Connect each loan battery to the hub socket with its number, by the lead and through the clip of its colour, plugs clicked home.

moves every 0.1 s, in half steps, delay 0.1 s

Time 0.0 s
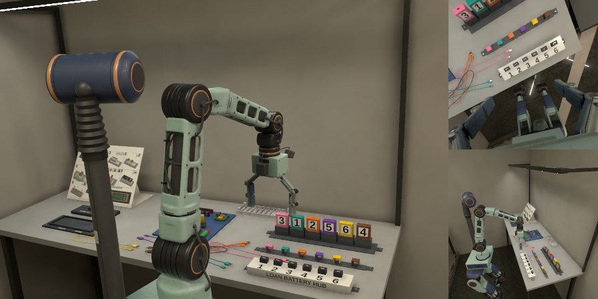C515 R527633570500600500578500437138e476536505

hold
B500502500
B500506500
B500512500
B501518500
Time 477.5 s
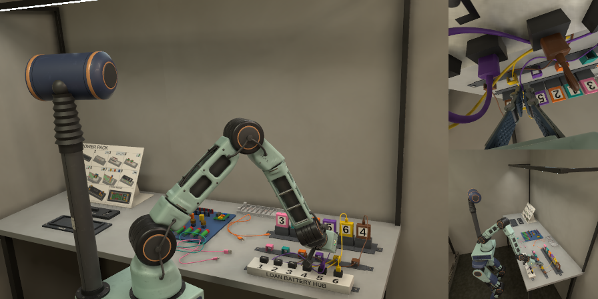C515 R579681597536558573410500544005e509566538

R504526535500482500500
R507534538496482502500
R508532536490482502500
R507522538493478502500
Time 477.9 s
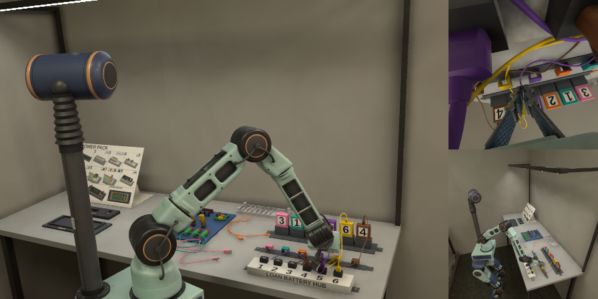C515 R580687605525560576405500531005e514574542

R503510540497474500500
R492502536500472500500
R484498536501470498500
R476500537501468498500
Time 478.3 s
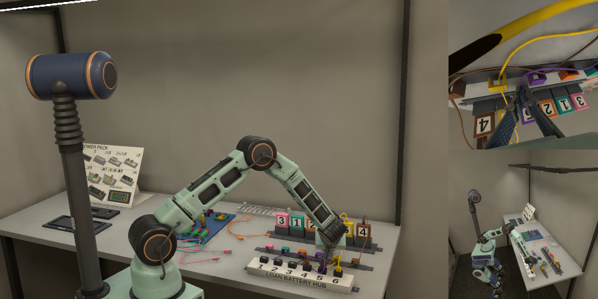C515 R580689613509562578401500511005e517581545

R467500535500468500500
R462500528500474500500
R462498525500482500500
R460500524502484501500
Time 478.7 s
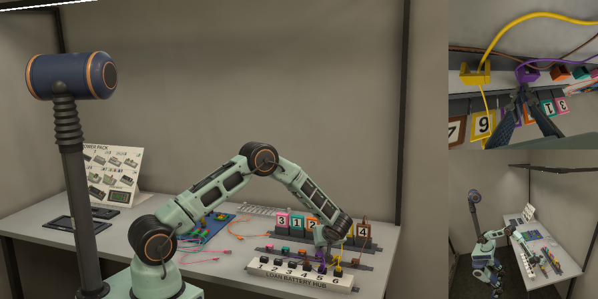C515 R573689620493563578401501490005e517585549

R458500524500484500500
R457500521500488500500
R462496520500492500500
R477480511500500500500
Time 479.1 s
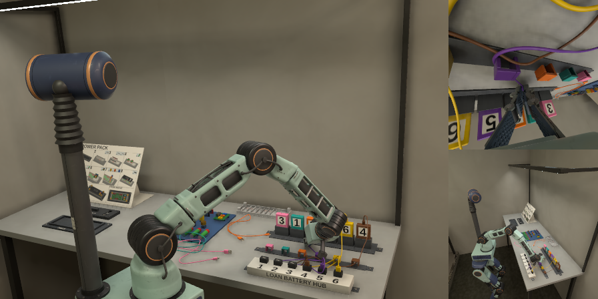C515 R563689625485562577402501480005e515584551

R502462501500506500500
R526452486500508500500
R545454476500508500500
R551464473502510501500
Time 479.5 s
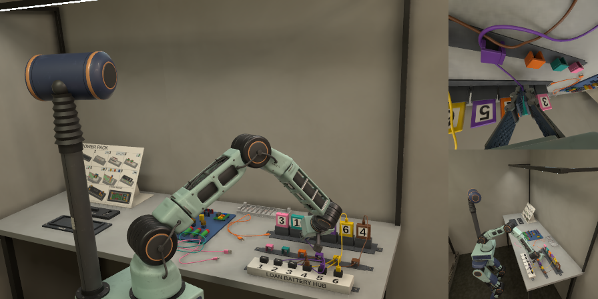C515 R565681625488563577401501484005e513578549

R544478474502508501500
R524490484500506500500
R508498494
hold
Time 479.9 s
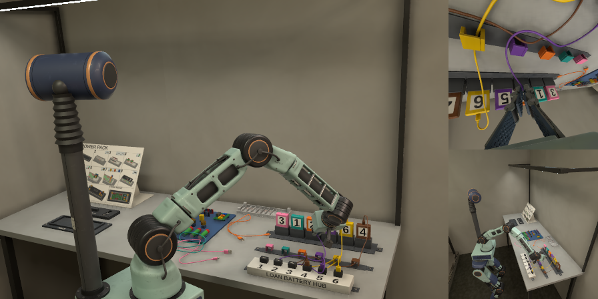C515 R573676620492562578401501489005e513577547

hold
hold
R500500500
hold
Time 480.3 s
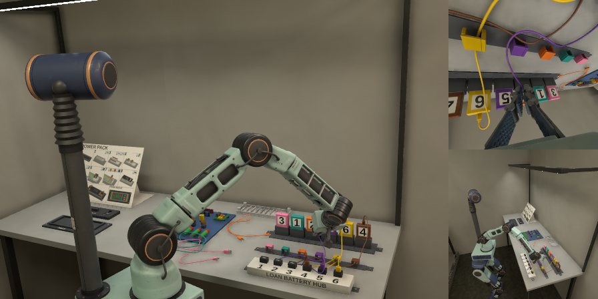C515 R573676620492562578401501489005e513577547

hold
hold
hold
hold
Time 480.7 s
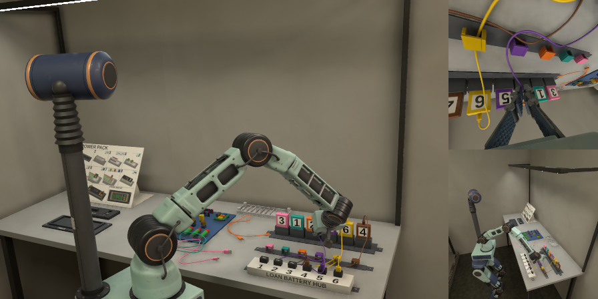C515 R573676620492562578401501489005e513577547

hold
hold
hold
hold
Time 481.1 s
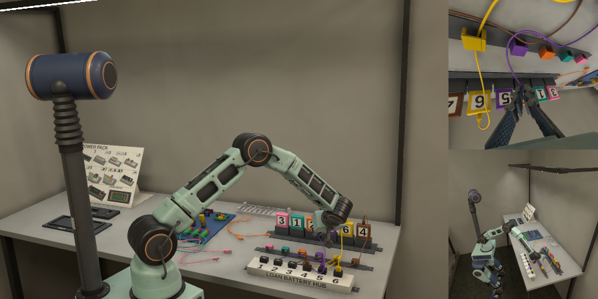C515 R573676620492562578401501489005e513577547

hold
R509504489497510500500
R518506476493522499500
R525508466487532499500
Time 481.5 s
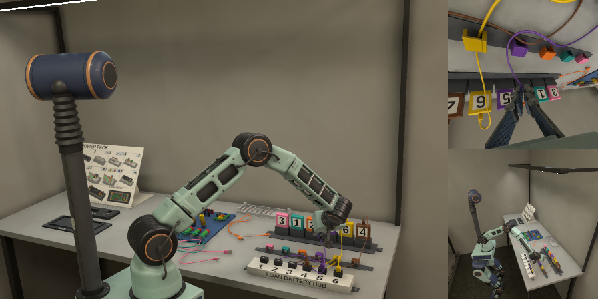C515 R574677618496563577400500494005e512575547

R527510460483538501500
R524514460479538503500
R517516462475536505500
R511512470478530504500
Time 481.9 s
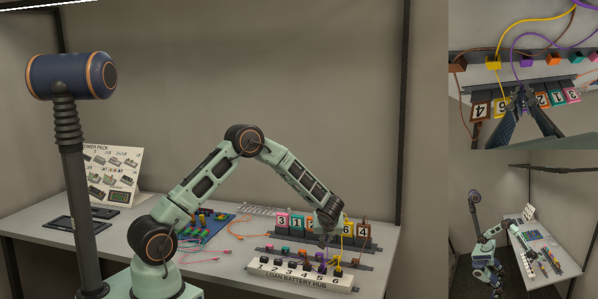C515 R579679610515573567402500522005e505569549

R508510475480524504500
R505520483486514504500
R502528491493506502500
R500526497
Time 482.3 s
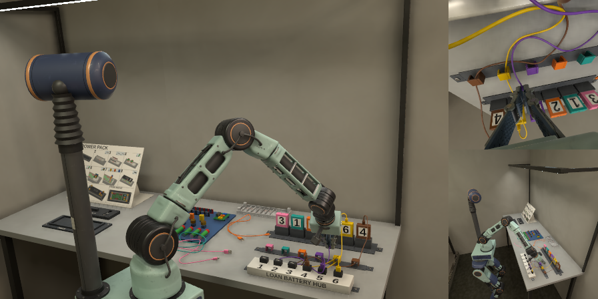C515 R581683605522581555407501536005e503568553

R496518502500498500500
R486510509500490500500
R477504514500482500500
R473500516500480500500
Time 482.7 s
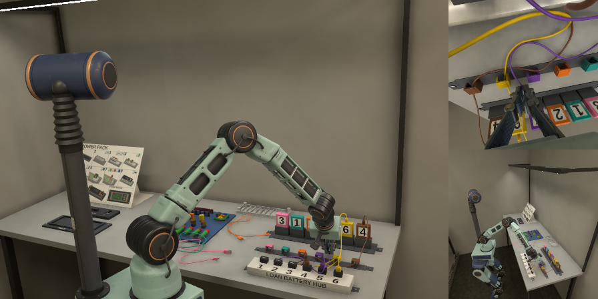C515 R579687606519581555405501532005e504570553

R471500517500476500500
R469500520503468500500
R469504523508464499500
R468504530516462500500
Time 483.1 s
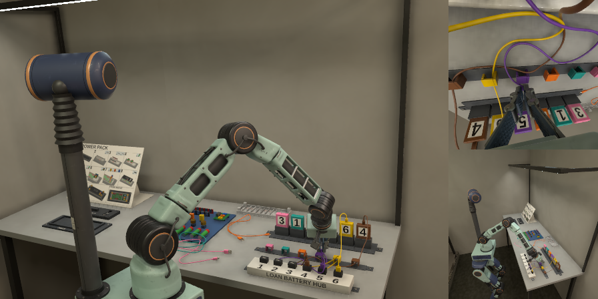C515 R572687610508580559401501511005e506572553

R467504540521462500500
R468506546526466501500
R472504547526474504500
R487486536523486504500
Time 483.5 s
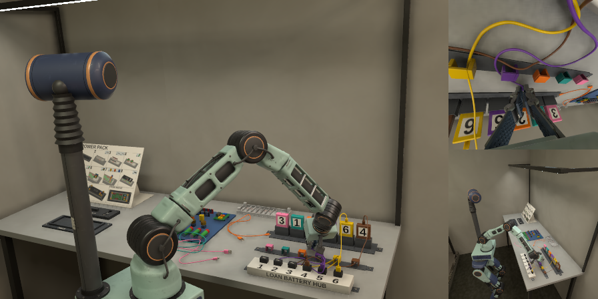C515 R565688619490570571401501485005e513580551

R503466524516500503500
R521456503509506502500
R533456489503508500500
R538466480500510500500
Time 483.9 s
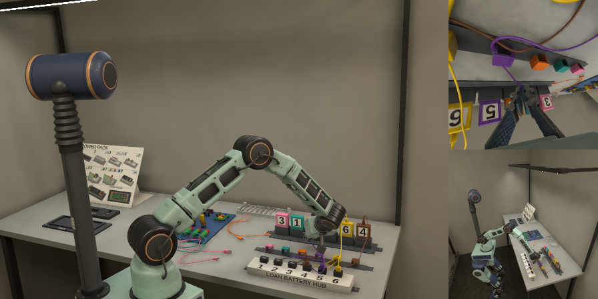C515 R567681623488562577401501484005e514578548

R533478481500510500500
R521490489
hold
hold
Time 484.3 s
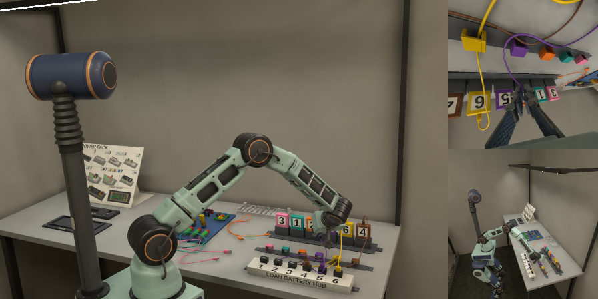C515 R573676620492562578401501489005e514577546

hold
hold
hold
hold
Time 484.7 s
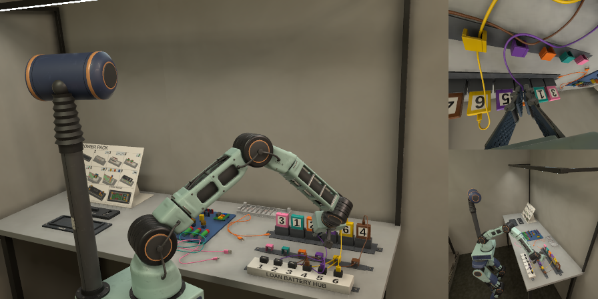C515 R573677620492562578401501489005e514577546

hold
hold
hold
hold
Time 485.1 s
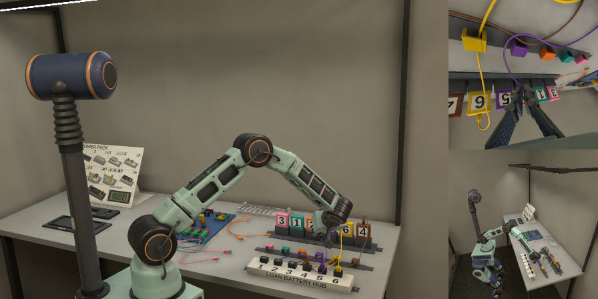C515 R573677620492562578401501489005e514577546

hold
hold
R511502488497514500500
R521506473492528501500
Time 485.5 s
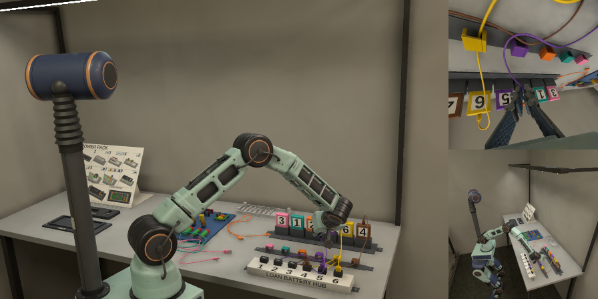C515 R573677620493563578400501490005e513576546

R526508461487540502500
R528512458485548502500
R524512457482550503500
R515512462480546504500
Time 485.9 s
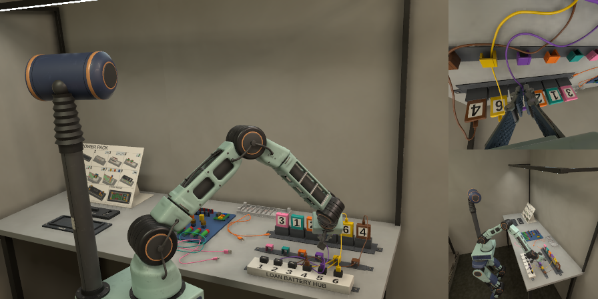C515 R579679611516570570403500523005e506568546

R511510470482538505500
R510512477485532505500
R503520484489524504500
R501526490493520502500
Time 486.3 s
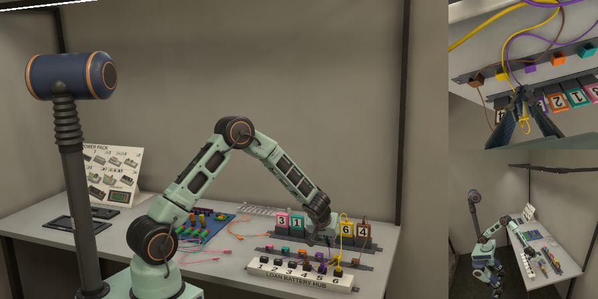C515 R581682605531578555413500548005e501565550

R500526497497520500500
R496520502500520500500
R489512506500532500500
R484504510500544500500
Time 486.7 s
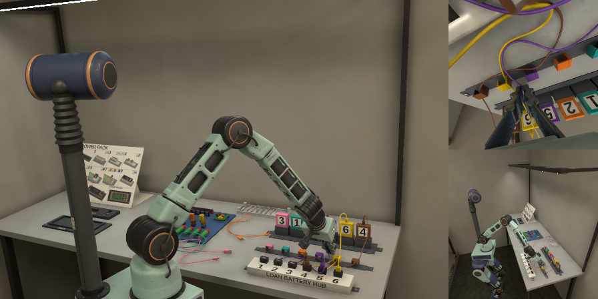C515 R581687604539579548422501562005e499565553

R478502513500536500500
R478500510
R482500508500494500500
R482500508500478500500
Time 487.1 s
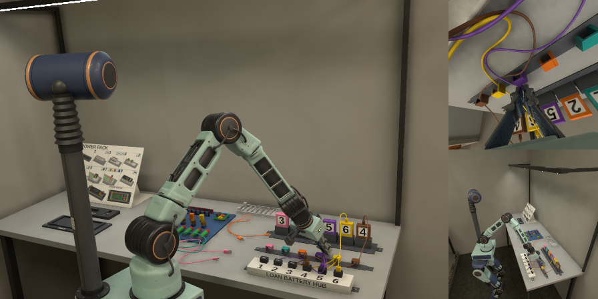C515 R576687606547579540435501576005e492563559

R484500510500462500500
R486500509502454501500
R493500505500468503500
R497500500
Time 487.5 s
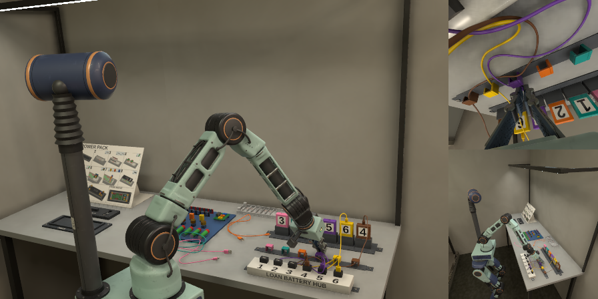C515 R573687608535579550417501556005e498564553

hold
hold
hold
hold
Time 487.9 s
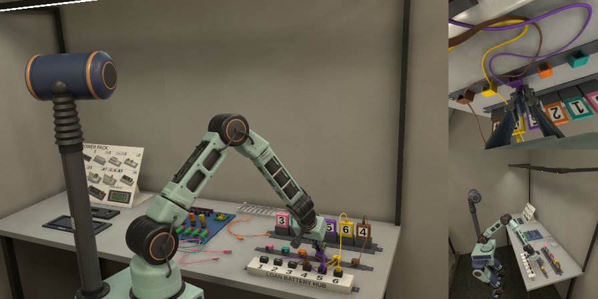C515 R573687608533579551416501554005e498564553

hold
hold
hold
hold
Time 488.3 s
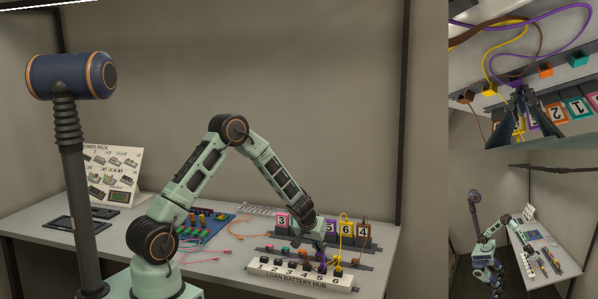C515 R573687608533579551416501554005e498564553

hold
hold
hold
hold
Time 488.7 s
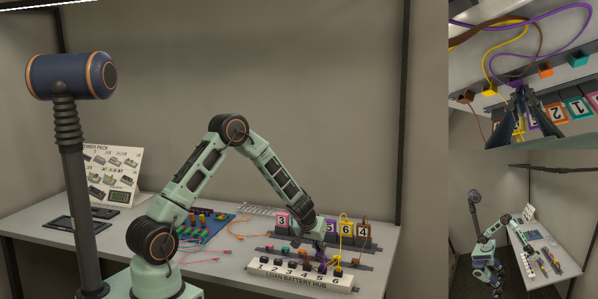C515 R573687608533579551416501554005e498564553

hold
hold
hold
R492502506505488497500
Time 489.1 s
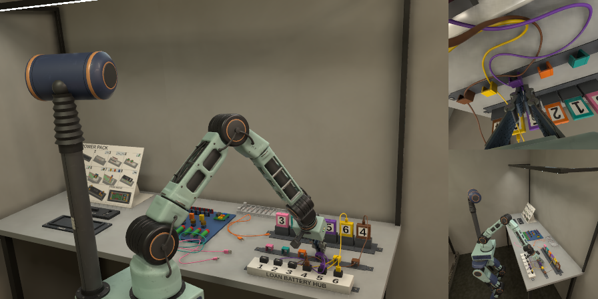C515 R573687608533579551416501554005e498564553

R485504514511474494500
R478506526517462493500
R468506533521452492500
R461506535521454494500
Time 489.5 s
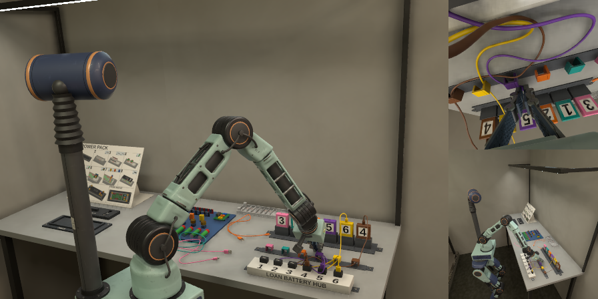C515 R569688613524573564406501534005e504568551

R461504532518462497500
R458502533513472498500
R453502533510478498500
R450502530506482500500
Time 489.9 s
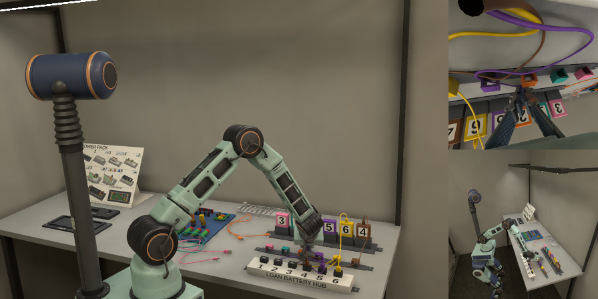C515 R560689620507564576400501508005e508572551

R452502527504486501500
R449502527502488501500
R448500529500490500500
R459498523500492500500
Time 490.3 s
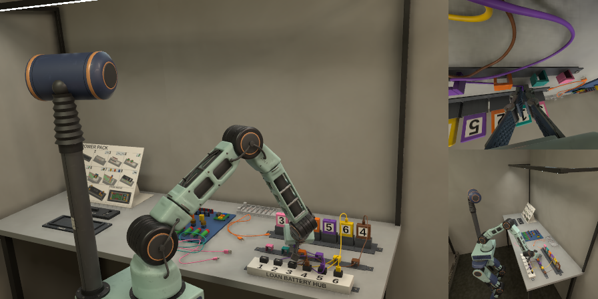C515 R549689626499562578400501498005e506572553

R473500513500494500500
R486500507
R497500503
hold
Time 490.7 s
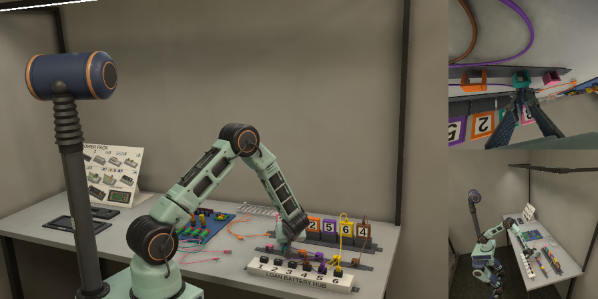C515 R544689629496562578400501494005e505572554

hold
hold
hold
hold
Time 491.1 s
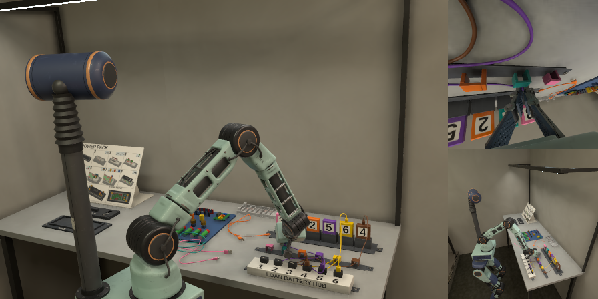C515 R544689629496562578400501494005e505572554

hold
hold
hold
hold
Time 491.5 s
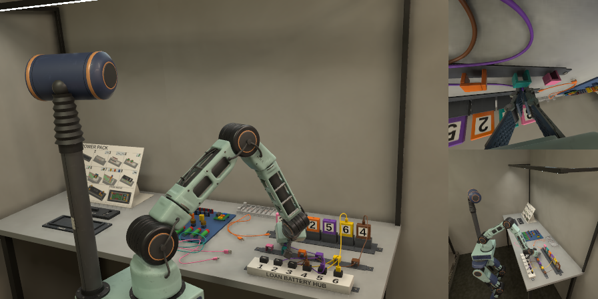C515 R544689629496562578400501494005e505572554

hold
hold
hold
hold
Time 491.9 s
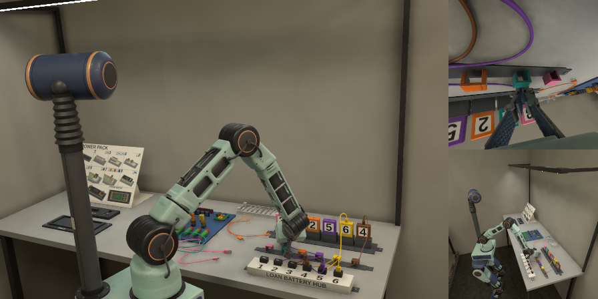C515 R544689629496562578400501494005e505572554

hold
hold
hold
hold
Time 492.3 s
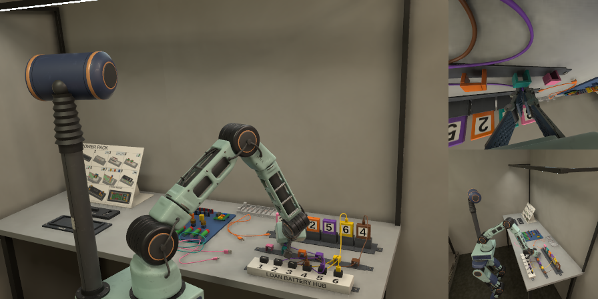C515 R544689629496562578400501494005e505572554

hold
hold
hold
hold
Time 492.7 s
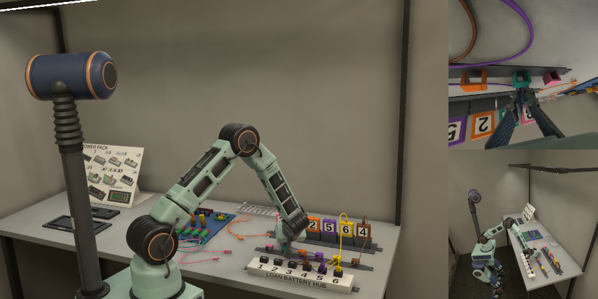C515 R544689629496562578400501494005e505572554

hold
hold
hold
hold
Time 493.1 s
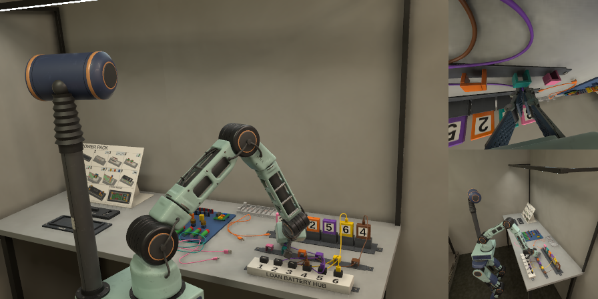C515 R544689629496562578400501494005e505572554

hold
hold
hold
hold
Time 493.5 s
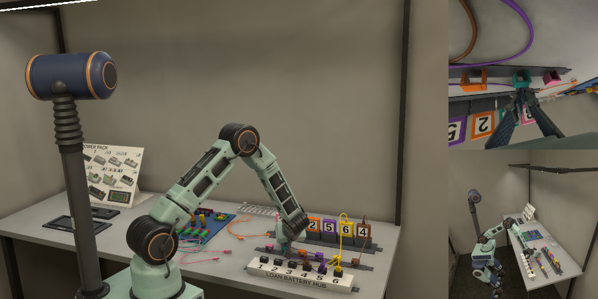C515 R544689629496562578400501494005e505572554

hold
hold
hold
hold
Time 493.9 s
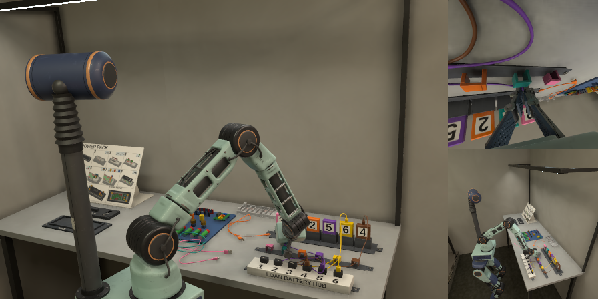C515 R544689629496562578400501494005e505572554

hold
hold
hold
hold
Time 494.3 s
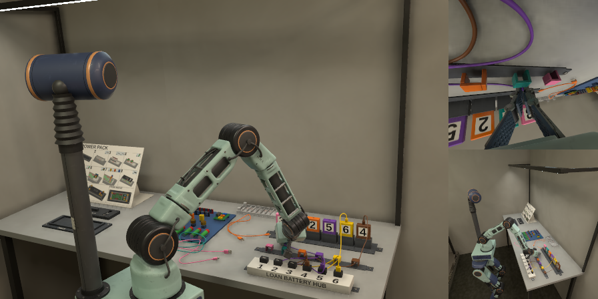C515 R544689629496562578400501494005e505572554

hold
hold
hold
hold
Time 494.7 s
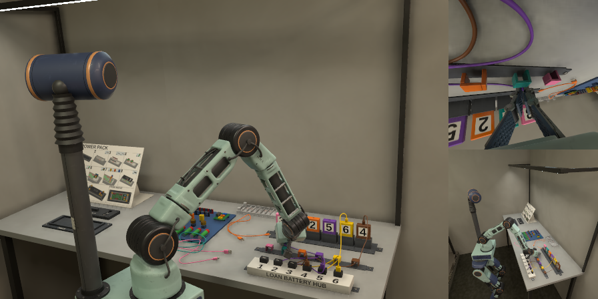C515 R544689629496562578400501494005e505572554

hold
hold
hold
hold
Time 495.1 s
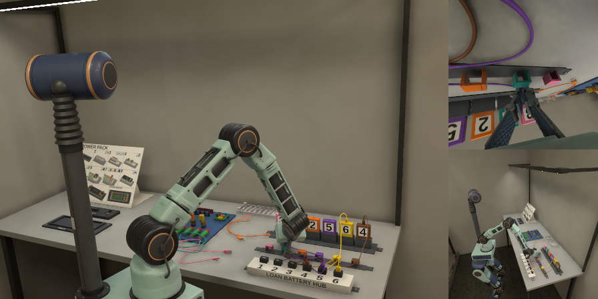C515 R544689629496562578400501494005e505572554

hold
hold
hold
hold
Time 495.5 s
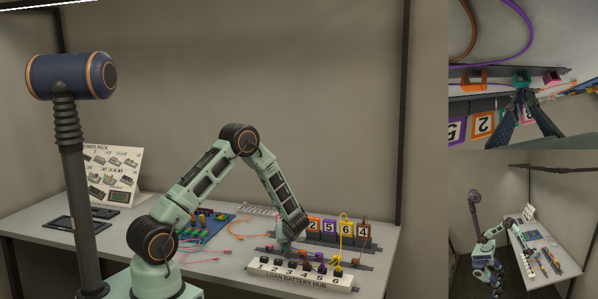C515 R544689629496562578400501494005e505572554

hold
hold
hold
hold
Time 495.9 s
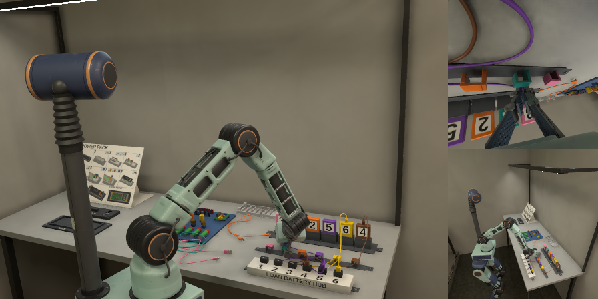C515 R544689629496562578400501494005e505572554

hold
hold
hold
hold
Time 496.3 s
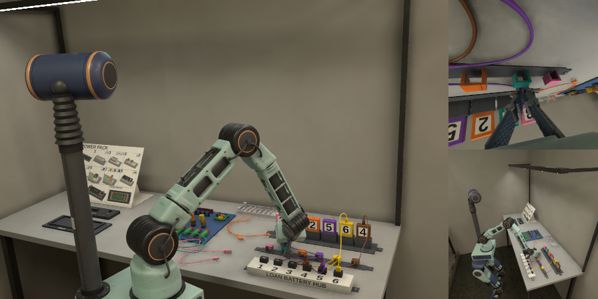C515 R544689629496562578400501494005e505572554

hold
hold
hold
hold
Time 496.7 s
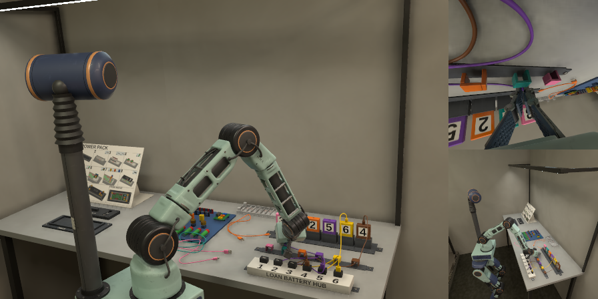C515 R544689629496562578400501494005e505572554

hold
hold
hold
hold
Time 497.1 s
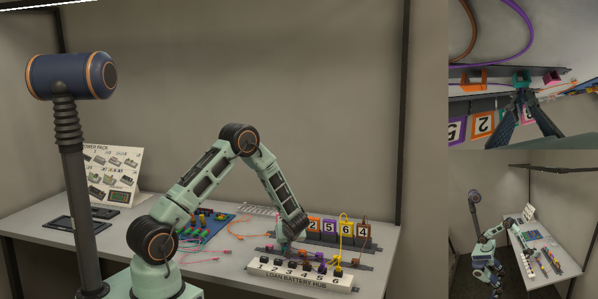C515 R544689629496562578400501494005e505572554

hold
hold
hold
hold
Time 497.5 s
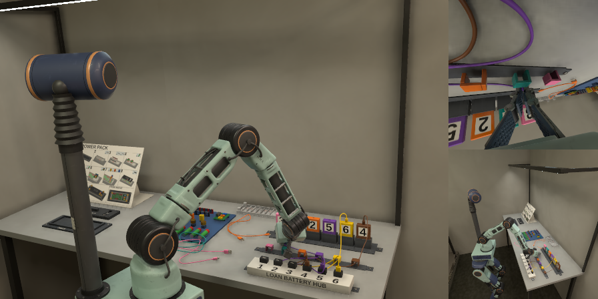C515 R544689629496562578400501494005e505572554

hold
hold
hold
hold
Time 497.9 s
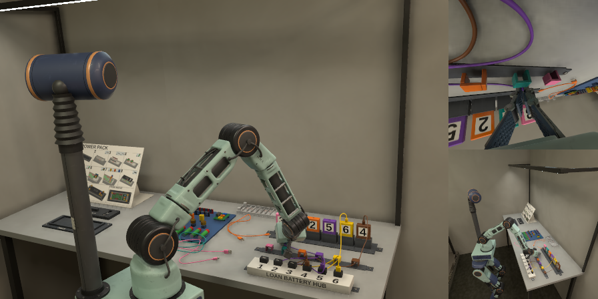C515 R544689629496562578400501494005e505572554

hold
hold
hold
hold
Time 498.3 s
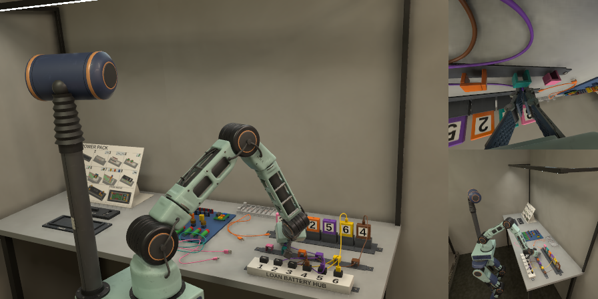C515 R544689629496562578400501494005e505572554

hold
hold
hold
hold
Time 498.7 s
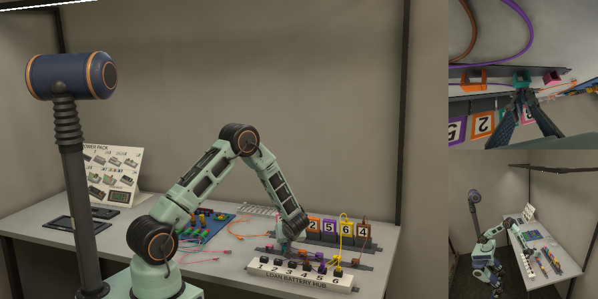C515 R544689629496562578400501494005e505572554

hold
hold
hold
hold
